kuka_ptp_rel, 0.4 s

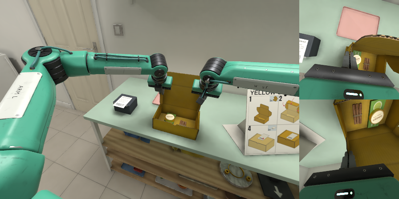R joints 112 19 -107 91 -98 72 76, 697 -35 190, 49 -1 -87, 4 100 1, 2. L joints 111 37 -106 98 80 -71 67, 697 172 186, 49 2 -87, 4 -100 0, 2. Torso joints 493. Base. Head 21 34. Camera 138 32 532, 77 29 -57, 35 -94 0

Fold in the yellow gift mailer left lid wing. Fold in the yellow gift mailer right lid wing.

R: PTP_REL {A1 1.55, A2 0.27, A3 -4.86, A4 12.82, A5 -18.73, A6 -0.62, A7 22.35}
R: GRIP(0.0)
L: PTP_REL {A1 0.41, A2 2.67, A3 -4.42, A4 13.24, A5 -20.56, A6 2.05, A7 21.10}
L: GRIP(0.0)
SET_torso({t1 0.9})
